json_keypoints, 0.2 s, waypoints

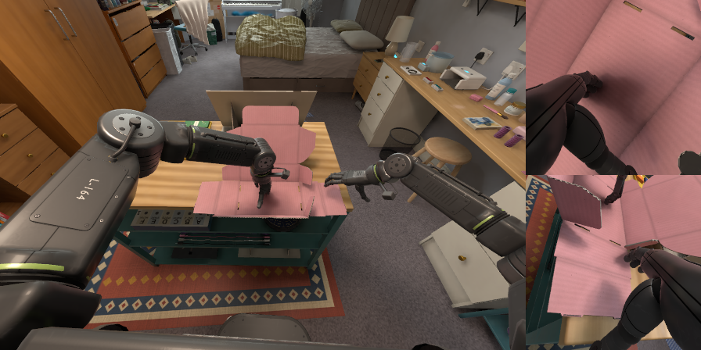R 530 -267 851, 0 -2 -100, 44 90 -2, 81, tips 13 -31 89, 18 110 90, 4 111 91, -11 111 88, -26 104 71. L 488 20 843, -58 11 -81, -80 15 59, 81, tips 13 31 89, 17 -110 89, 4 -111 90, -11 -111 88, -26 -105 70. Base. Camera 128 3 1402, 65 3 -76, 5 -100 0
{"right": {"points": [530.6, -264.9, 970.9, 507.8, -311.9, 851.7, 552.2, -221.7, 850.1], "thumb": [12.6, -31.0, 89.0], "index": [17.7, 110.3, 89.6], "middle": [3.7, 111.2, 90.5], "ring": [-10.8, 111.1, 87.6], "little": [-25.5, 104.2, 71.1]}, "left": {"points": [557.0, 6.9, 940.7, 447.9, 28.0, 873.0, 528.0, 12.8, 814.0], "thumb": [12.6, 31.0, 88.7], "index": [17.4, -109.8, 89.3], "middle": [3.5, -110.6, 90.4], "ring": [-10.5, -111.0, 87.8], "little": [-25.9, -105.3, 69.7]}, "base": [0.0, 0.0, 0.000]}

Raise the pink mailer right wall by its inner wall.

{"right": {"points": [482.2, -312.3, 951.3, 465.5, -344.0, 826.2, 513.4, -256.3, 838.0], "thumb": [13.2, -31.8, 88.6], "index": [18.1, 110.4, 89.9], "middle": [3.5, 111.2, 90.7], "ring": [-11.2, 111.5, 87.2], "little": [-26.0, 105.2, 69.7]}, "left": {"points": [557.6, 8.1, 928.4, 445.2, 29.7, 866.7, 522.0, 15.0, 803.4], "thumb": [12.5, 31.0, 88.7], "index": [17.4, -110.3, 89.3], "middle": [3.2, -116.8, 89.6], "ring": [-10.4, -111.0, 87.8], "little": [-25.5, -105.3, 70.0]}, "base": [0.0, -0.1, 0.000]}
